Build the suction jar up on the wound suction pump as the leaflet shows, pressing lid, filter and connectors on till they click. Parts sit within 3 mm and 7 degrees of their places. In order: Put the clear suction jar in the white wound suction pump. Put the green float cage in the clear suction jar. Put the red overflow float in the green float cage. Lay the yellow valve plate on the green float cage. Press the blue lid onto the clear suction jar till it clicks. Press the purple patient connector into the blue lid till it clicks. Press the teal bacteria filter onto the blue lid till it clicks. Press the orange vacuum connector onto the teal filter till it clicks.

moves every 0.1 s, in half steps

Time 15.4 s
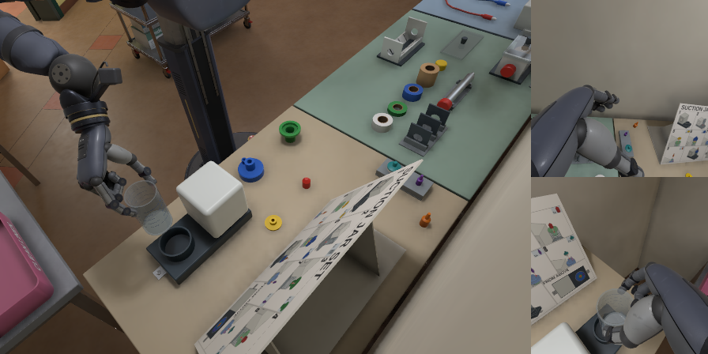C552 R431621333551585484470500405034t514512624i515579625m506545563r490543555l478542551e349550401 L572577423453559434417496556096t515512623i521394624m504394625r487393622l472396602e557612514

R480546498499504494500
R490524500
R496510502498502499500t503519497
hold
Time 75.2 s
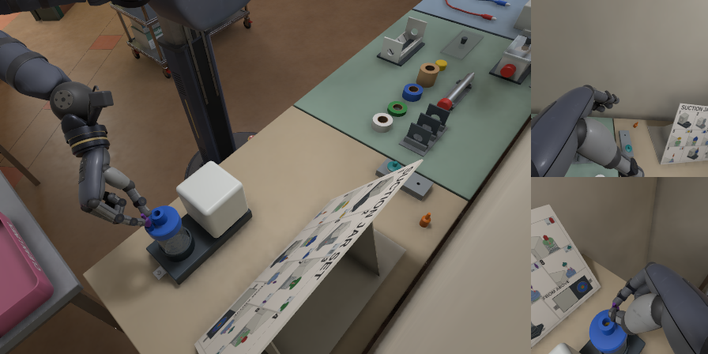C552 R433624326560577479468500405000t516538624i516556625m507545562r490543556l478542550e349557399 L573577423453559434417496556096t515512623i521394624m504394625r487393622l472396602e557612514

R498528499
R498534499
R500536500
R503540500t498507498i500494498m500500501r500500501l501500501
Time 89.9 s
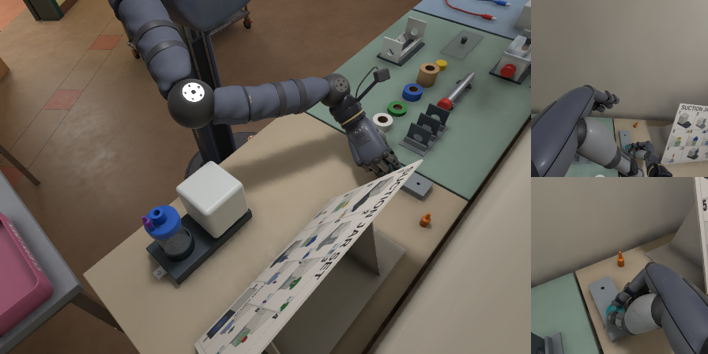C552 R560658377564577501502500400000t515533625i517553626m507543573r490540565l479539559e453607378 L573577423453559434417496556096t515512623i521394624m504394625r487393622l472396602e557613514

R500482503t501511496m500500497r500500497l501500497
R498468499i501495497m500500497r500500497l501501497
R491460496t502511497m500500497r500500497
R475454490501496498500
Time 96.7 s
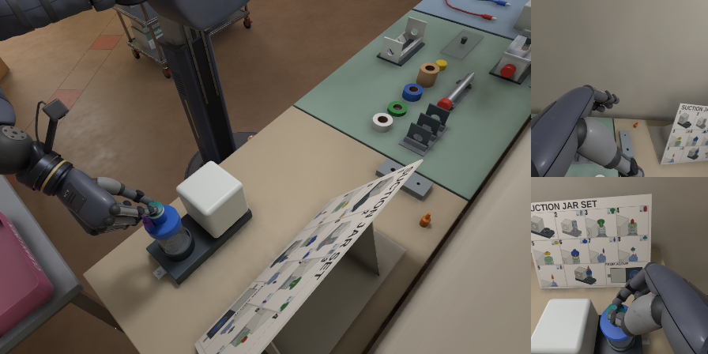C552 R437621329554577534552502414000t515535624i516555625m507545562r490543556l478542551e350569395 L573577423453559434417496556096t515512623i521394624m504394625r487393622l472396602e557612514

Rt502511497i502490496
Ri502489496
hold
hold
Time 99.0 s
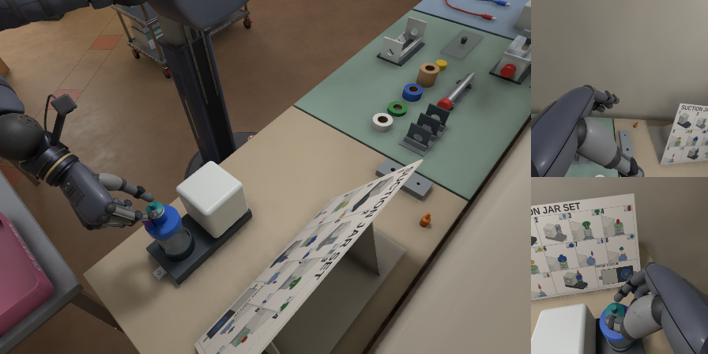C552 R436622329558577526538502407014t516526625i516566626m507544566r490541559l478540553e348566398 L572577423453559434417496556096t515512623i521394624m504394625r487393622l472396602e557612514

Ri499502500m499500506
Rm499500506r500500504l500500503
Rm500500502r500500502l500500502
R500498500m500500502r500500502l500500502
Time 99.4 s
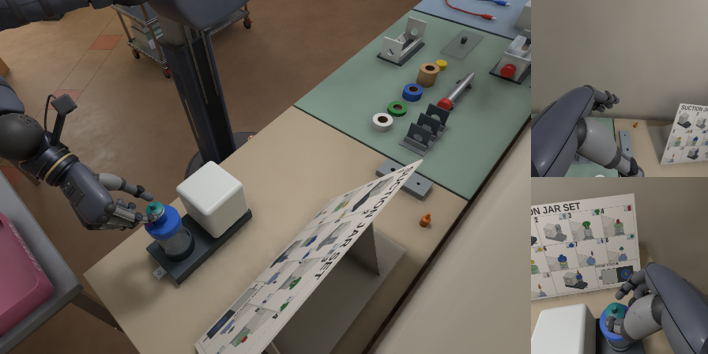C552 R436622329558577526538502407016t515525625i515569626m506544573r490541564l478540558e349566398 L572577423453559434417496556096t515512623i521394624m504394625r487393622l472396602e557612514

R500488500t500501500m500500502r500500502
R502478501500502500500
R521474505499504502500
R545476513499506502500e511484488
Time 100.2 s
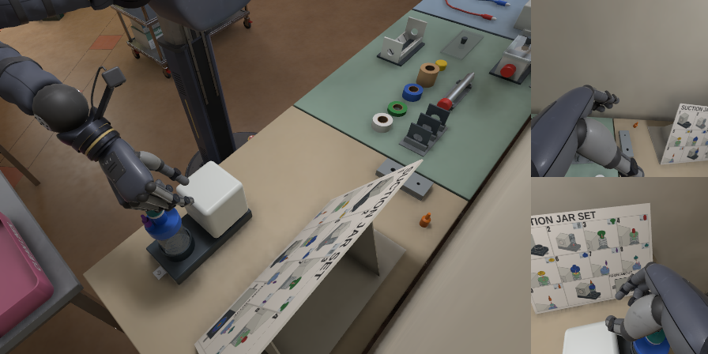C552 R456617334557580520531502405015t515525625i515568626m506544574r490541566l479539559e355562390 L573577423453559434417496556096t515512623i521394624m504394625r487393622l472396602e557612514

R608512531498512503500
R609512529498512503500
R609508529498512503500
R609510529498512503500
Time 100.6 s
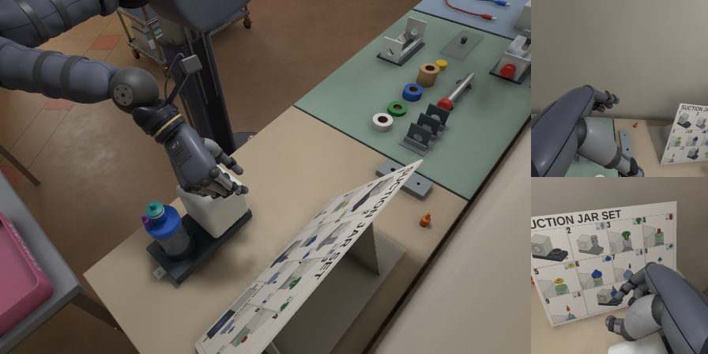C552 R479619341556582515524502403015t515525625i515568626m506544574r490541566l479539559e368571377 L572577423453559434417496556096t515512623i521394624m504394625r487393622l472396602e557613514

R609512529499512504500
R609514529499514504500
R608516531498512503500e620542456
R607516533498512503500e622542467
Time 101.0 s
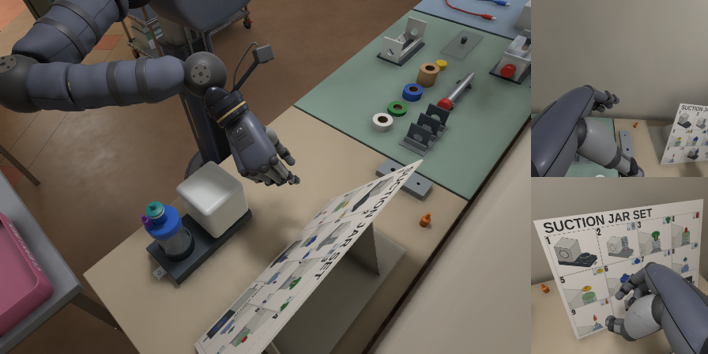C552 R503623347554583509515501401015t515525625i515568626m506544574r490541566l479539559e392582365 L572577423453559434417496556096t515512623i521394624m504394625r487393622l472396602e557612514

R607516533498512503500e627540478
R608520535500512503500e629538489
R606520537499512502500e629530499
R605520536499512502500
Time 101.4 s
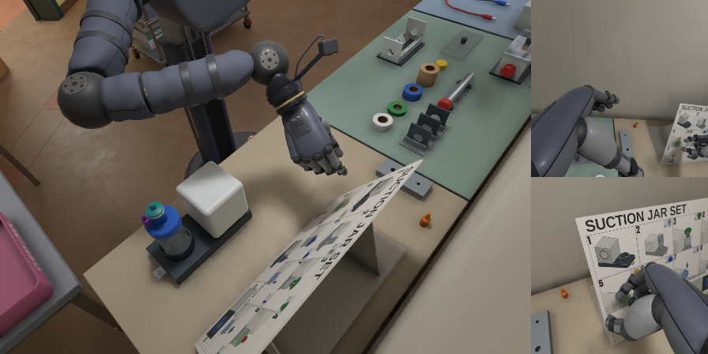C552 R525626354553584504506501400015t515525625i515568626m506544574r490541566l479539559e419589363 L573577423453559434417496556096t515512623i521394624m504394625r487393622l472396602e557613514

R604524533500514500500
R605528529500514500500
R605534521498516499500
R604540513498516499500e611516548
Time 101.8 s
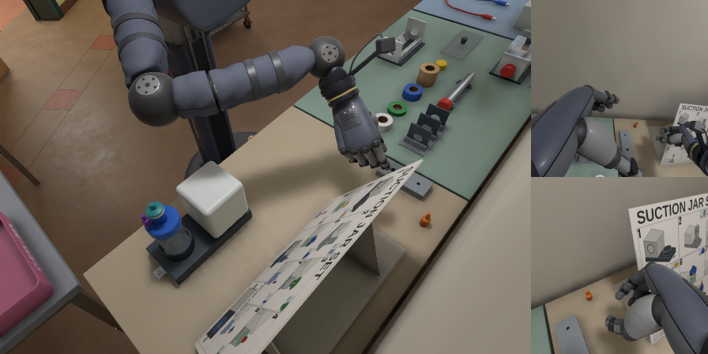C552 R548632359553585498495501400015t515525625i515568626m506544574r490541566l479539559e445596369 L573577423453559434417496556096t515512623i521394624m504394625r487393622l472396602e557612514

R596548497498514496500e599514551
R586552483499514492500e580518553
R565558465498512486500e556526545
R543560450497506480500e529528531
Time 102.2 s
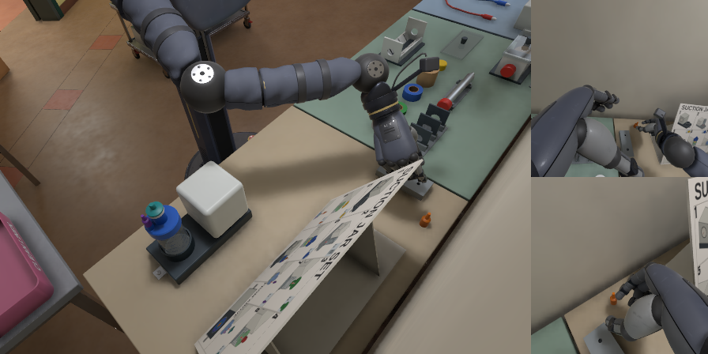C552 R567643357557582492485501401015t515525625i515568626m506544574r490541566l479539559e463599380 L573577423453559434417496556096t515512623i521394624m504394625r487393622l472396602e557613514

R519558440495502477500e499530514
R503550438496500475500
R495536449497498480500
R493520465498498486500
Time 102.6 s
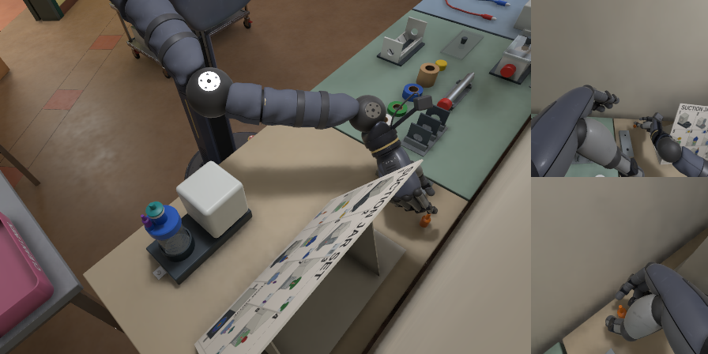C552 R570653345569572490485500401015t515525625i515568626m506544574r490541566l479539559e462605382 L572577423453559434417496556096t515512623i521394624m504394625r487393622l472396602e557612514

R494508484
R497502493
R498500499
hold
R500502500t500502499i500497499
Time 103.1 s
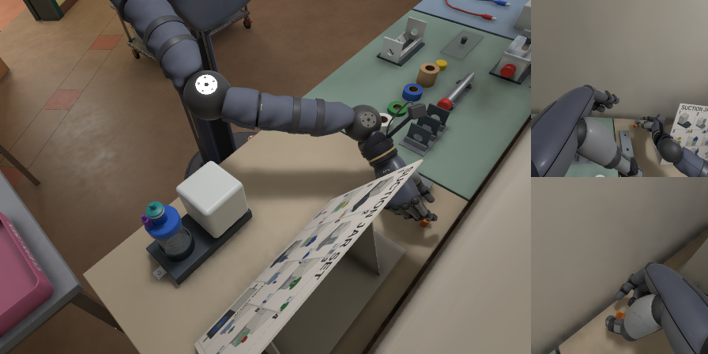C552 R569654343571570490485500401015t515525625i515568626m506544574r490541566l479539559e461606382 L573577423453559434417496556096t515512623i521394624m504394625r487393622l472396602e557612514

R500510500t500507498i500493498m500500499r500500499
R500518500498500499500t500501500i500498500m499500500r500499500
R498528499t500503499i500497499m500500499r500500499
R498532499t501506499i501494499m500500497r500500498l500500498
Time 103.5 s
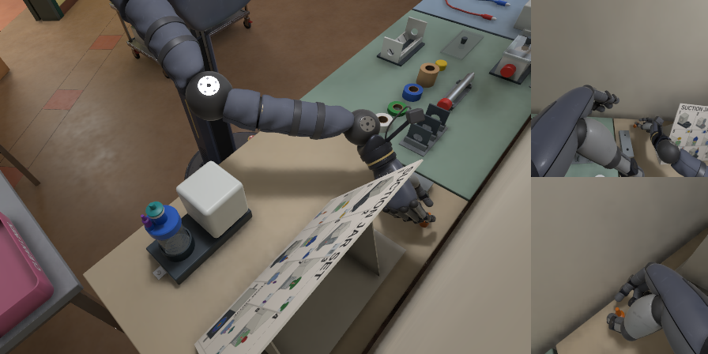C552 R569658343571569489485500401010t515529624i515565625m506543574r490540565l479539559e461607383 L573577423453559434417496556096t515512623i521394624m504394625r487393622l472396602e557612514

R500528500t500499500i500501500m500500501r500500501l500500501
R500520500i499503501l500500501
Rt499496501m500500502
hold
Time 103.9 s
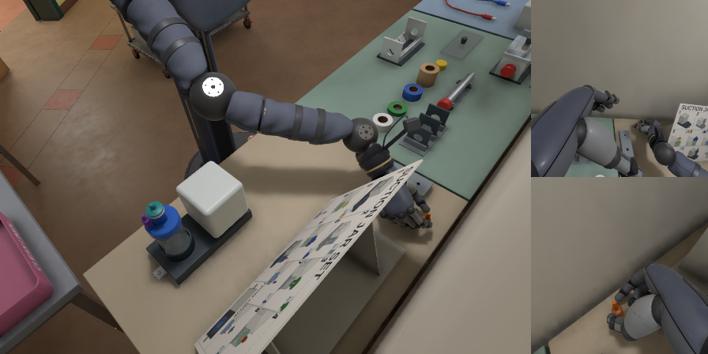C552 R569662343571569489485500401010t515529624i515565625m506543574r490540566l478539560e462609385 L573577423453559434417496556096t515512623i521394624m504394625r487393622l472396602e557612514

hold
R498500499
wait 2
Rt500505500i500495500
hold
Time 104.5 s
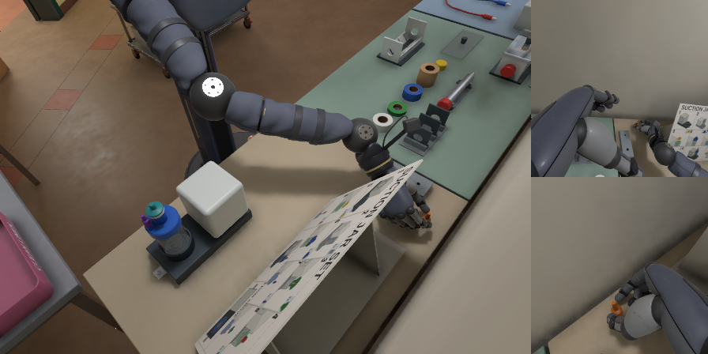C552 R569662342571569489485500401008t515530624i515563626m506543574r490540566l478539560e462609385 L573577423453559434417496556096t515512623i521394624m504394625r487393622l472396602e557612514

Ri501495500
Rt500504500i501495500
Ri501495500
Rt500503500i500495500
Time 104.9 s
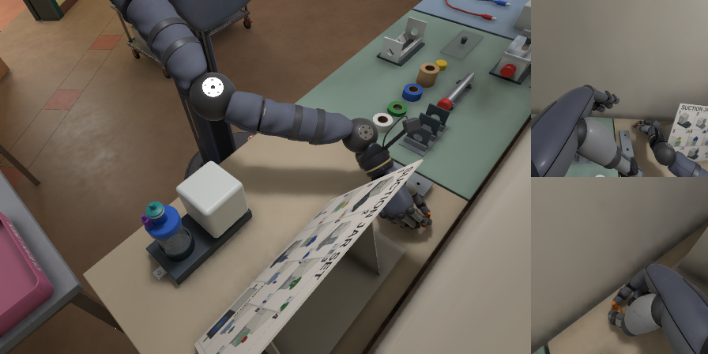C552 R569662342571569489485500401001t515535624i516558626m506543574r490540566l478539560e462609385 L573577423453559434417496556096t515512623i521394624m504394625r487393622l472396602e557612514

Rt500504500i500494500
Rt500503499i500496499r500500499
Rt501507498i502493497m500500497r500500497l501500498
Rt501508497i502492496
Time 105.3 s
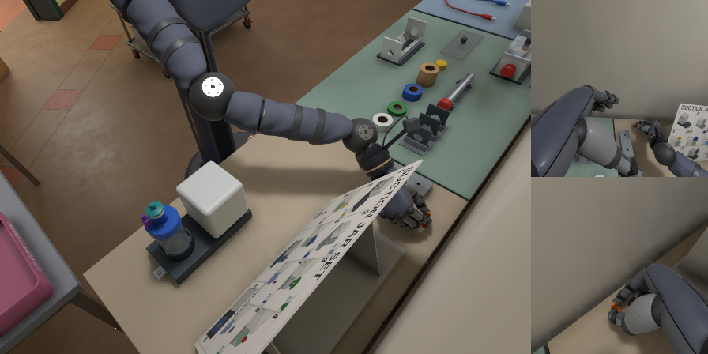C552 R569662342571569489485500401000t515535624i517556626m506543573r490540565l479539559e462609385 L573577423453559434417496556096t515512623i521394624m504394625r487393622l472396602e557612514

R500494503t501511497i502491497m500500497r500500497l501500497
R500480503t501510497i501491497m500500497r500500497
R500466510500504500500m500500497r500500497l501500497e499484487
R501460526500510503500i501490497m500500497r500500497
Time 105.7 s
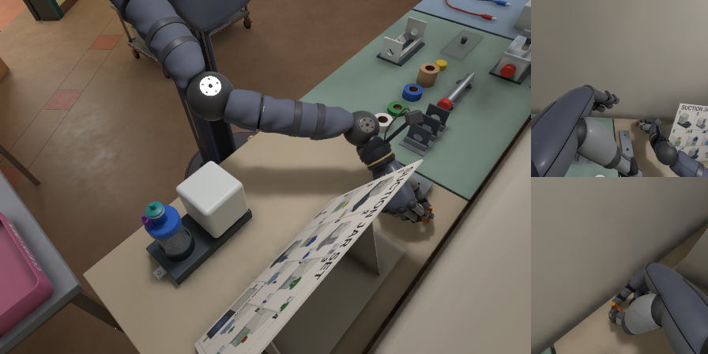C552 R569658344571569488483500401000t515536624i517556626m506544569r490540561l479539556e462608384 L572577423453559434417496556096t515512623i521394624m504394625r487393622l472396602e557613514

R495454545500516503500
R482448563502522504500m500500497r500500497l500500498
R462450564502524504500
R443452552500520503500e475496480
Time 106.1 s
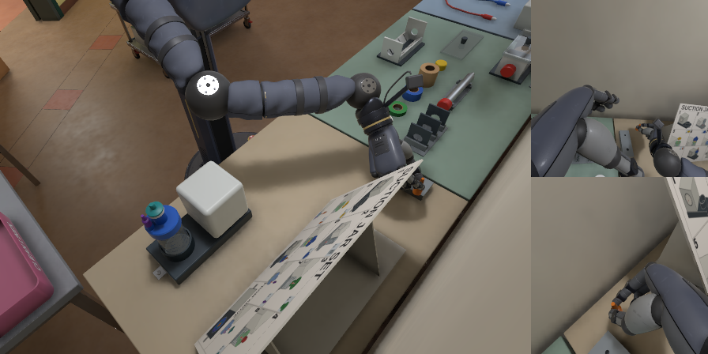C552 R564647356567571478468500405000t515536624i517556626m506544566r491540558l479539553e461607383 L573577423453559434417496556096t515512623i521394624m504394625r487393622l472396602e557613514

R424456534500514503500m500500497r499501499l500501498e455494467
R409456521500508503500e436492459
R398456508502506501500e421492456
R392458499500504500500t502509498m500501499r500501499l500501499e413488457
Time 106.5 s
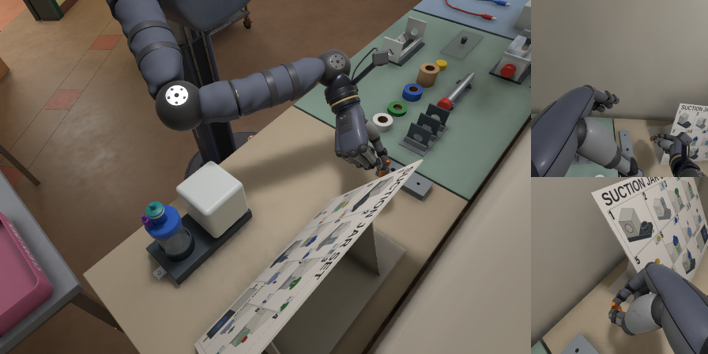C552 R544637360565572474462500407000t515536624i517556626m506544563r490540557l479540552e449605374 L573577423453559434417496556096t515512623i521394624m504394625r487393622l472396602e557613514

R391462491e408486461
R392466482500502500500e404482466
R391470476502504501500t502509497r500502499e401478470
R391472473e396472477
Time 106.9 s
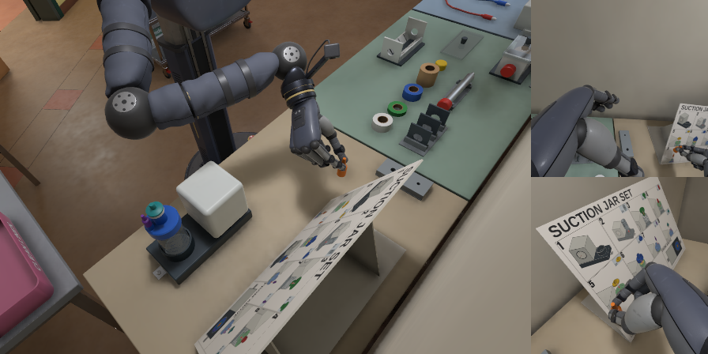C552 R521630356564572473461500408000t515536624i517555626m506545563r490542556l478541551e428601367 L573577423453559434417496556096t515512623i521394624m504394625r487393622l472396602e557613514

R392472472500502500500e391468483
R392472472500502500500e387462490
R392472472e390456499
R392470472499502502500e387450507
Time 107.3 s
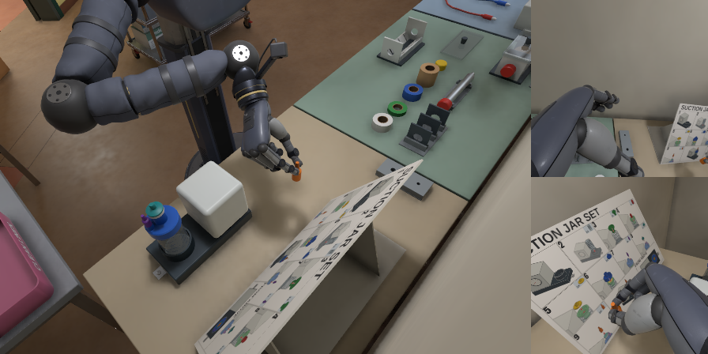C552 R498624350563572472460500409000t515536624i517555626m506545563r490543556l478541551e405593365 L573577423453559434417496556096t515512623i521394624m504394625r487393622l472396602e557612514

R392472472500502500500e387440517
R392472472500502500500
R394472473500504500500
R394470473
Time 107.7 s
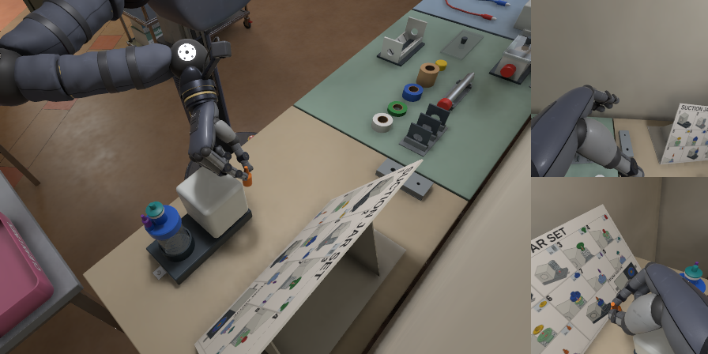C552 R475618344563572470457500409000t515536624i517555626m506545563r490543556l478541551e380580370 L572577423453559434417496556096t515512623i521394624m504394625r487393622l472396602e557613514

R393470475500502500500
R391470476500502500500
R392472479498504499500
R391474481500504497500
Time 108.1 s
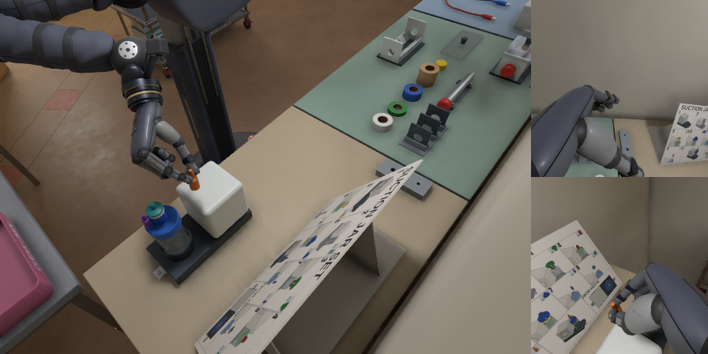C552 R452612339563571468456499410000t515536624i517555626m506545563r490543556l478541551e359561386 L572577423453559434417496556096t515512623i521394624m504394625r487393622l472396602e557613514

R394480480500504497500
R399486479500506497500
R418492480
R444498485498504499500
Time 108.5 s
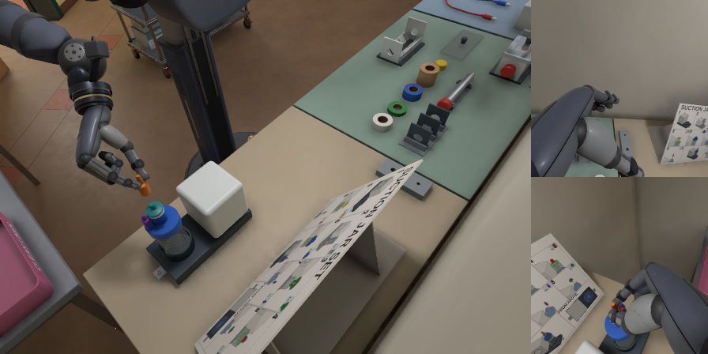C552 R433610335563570466453500412000t515536624i517555626m506545563r490543556l478541551e348548405 L572577423453559434417496556096t515512623i521394624m504394625r487393622l472396602e557613514

R471502492498502499500
R491502496
hold
hold
R500498500
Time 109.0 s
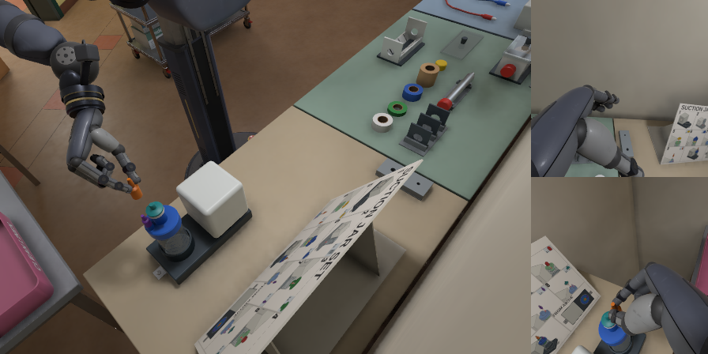C552 R431610334563569466452500412000t515536624i517555626m506545563r490543556l478541551e347547407 L573577423453559434417496556096t515512623i521394624m504394625r487393622l472396602e557613514

R505498496501500498500
R511500491507500497500
R521502485511500495500
R527502483512500494500
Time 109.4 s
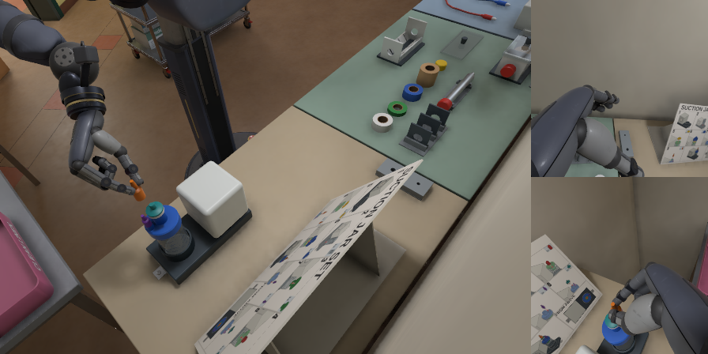C552 R433610332565569468452504412000t515536624i517555626m506545563r490543556l478541551e348548405 L572577423453559434417496556096t515512623i521394624m504394625r487393622l472396602e557613514

R523508485511500495500t503509498
R512516494
R503518500
R499516502
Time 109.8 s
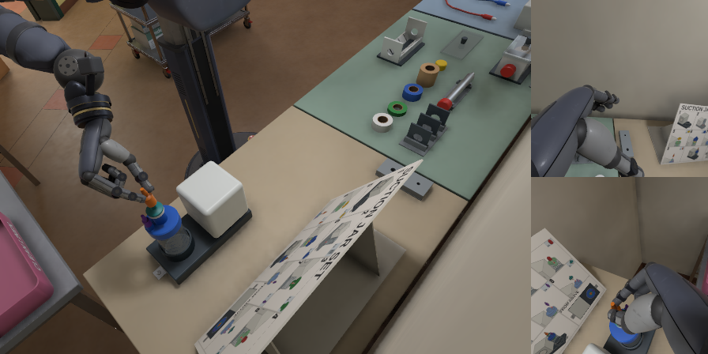C552 R436613330566570472453510412000t516536625i517555626m506545563r490543556l478541551e350549401 L573577423453559434417496556096t515512623i521394624m504394625r487393622l472396602e557613514

R498512499
R500506500
hold
hold
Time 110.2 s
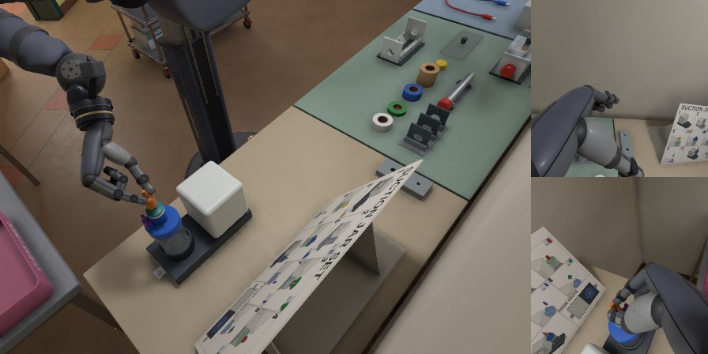C552 R436614330566569472453509412000t516536625i517555626m506545563r490543556l478541551e350550400 L573577423453559434417496556096t515512623i521394624m504394625r487393622l472396602e557613514

hold
R500508500t501512496i501489496
R501516498t501513496
R503522500
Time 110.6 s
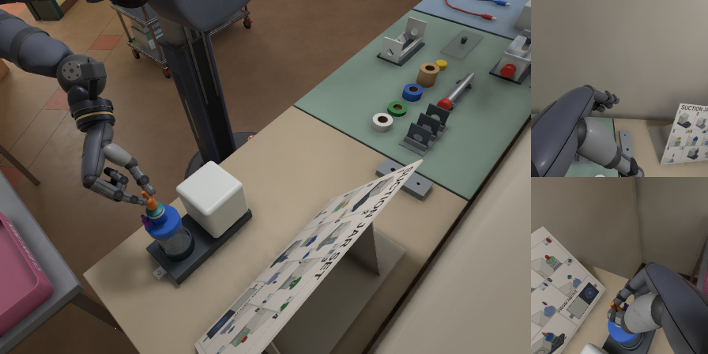C552 R436615330566569471453509412000t516536625i516555626m506545563r490543556l478541551e350551400 L572577423453559434417496556096t515512623i521394624m504394625r487393622l472396602e557613514

R503526500t501512496
R503532500i502489496
R506538499
R506540499
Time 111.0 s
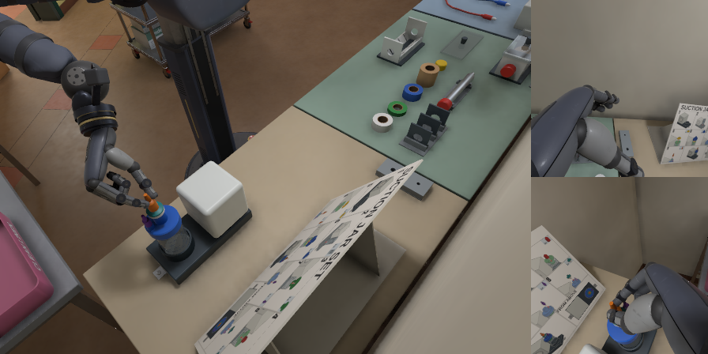C552 R436617330567568470453508412000t518535625i517553625m506545563r490543556l478541551e351552398 L572576423453559434417496556096t515512623i521394624m504394625r487393622l472396602e557613514

R507544500
R508544499
R508542499
R507534500508500503500
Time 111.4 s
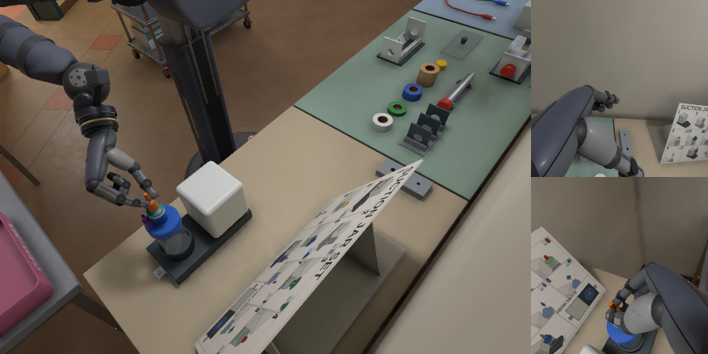C552 R436617330567568469452507412000t519534625i518553625m506545563r490543556l478541551e351553398 L572576424453558434417496556096t515512623i521394624m504394625r487393622l472396602e557613514

R507524500
R506512499
R502502501
R502494501
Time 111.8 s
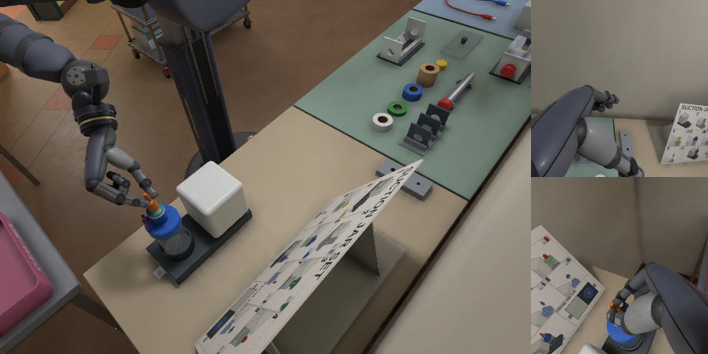C552 R436617330566569471452509413000t517534625i517554625m506545563r490543556l478541551e350552399 L572577423453559434417496556096t515512623i521394624m504394625r487393622l472396602e557613514

R502490501
R502490501t500511497
Rt501509497i501492497
hold
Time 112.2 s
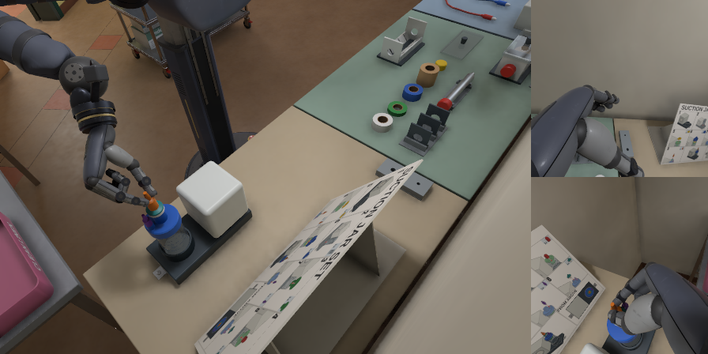C552 R436615330566570471452509413000t515535625i516554626m506545563r490543556l478541551e350551399 L573577423453559434417496556096t515512623i521394624m504394625r487393622l472396602e557612514

Ri501491497
Rt502509498
hold
hold
